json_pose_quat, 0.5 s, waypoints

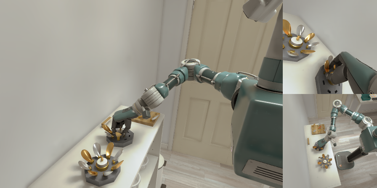R 520 -43 52, 15 4 -99, 91 38 16, 2, tips 14 35 124, 16 58 125, 7 45 63, -10 42 56, -22 42 51. Camera 192 500 490, 37 -86 -36, -91 -41 6
{"arm": {"position": [0.520, -0.043, 0.052], "rotation": [0.052, 0.553, 0.829, 0.060], "gripper": 0.002, "thumb": [0.014, 0.035, 0.124], "index": [0.016, 0.058, 0.125], "middle": [0.007, 0.045, 0.063], "ring": [-0.010, 0.042, 0.056], "little": [-0.022, 0.042, 0.051]}}

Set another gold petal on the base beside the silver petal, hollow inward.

{"arm": {"position": [0.520, -0.043, 0.047], "gripper": 0.000, "thumb": [0.017, 0.050, 0.118], "index": [0.018, 0.042, 0.119], "ring": [-0.011, 0.042, 0.056], "little": [-0.022, 0.042, 0.050]}}
